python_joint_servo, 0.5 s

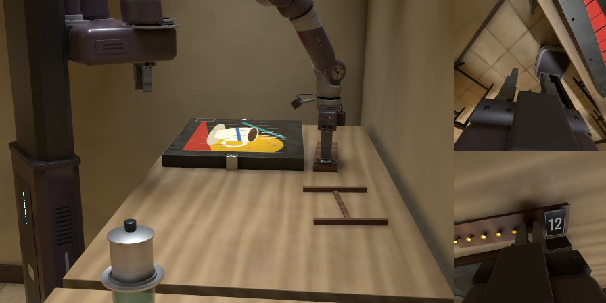R joints 9 83 10 55 0 32 35, 544 -260 32, 0 0 -100, -70 -72 0, 13. L joints 32 25 45 111 8 -2 -40, 281 327 159, 0 1 -100, 0 -100 -1, 50. Torso joints 887. Base. Camera -529 -1384 456, 53 80 -26, 83 -55 0
right.servo_j([0.149, 1.443, 0.183, 0.956, 0.007, 0.560, 0.616])
right.gripper.move(0.013)
left.servo_j([0.558, 0.444, 0.788, 1.934, 0.145, -0.029, -0.702])
left.gripper.move(0.050)
torso.move(0.887)
base.move(0.000, 0.000, 0.000)

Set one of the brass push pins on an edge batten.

right.servo_j([0.103, 1.163, 0.299, 1.237, 0.008, 0.442, 0.661])
right.gripper.move(0.000)
left.servo_j([0.559, 0.444, 0.787, 1.935, 0.145, -0.030, -0.703])
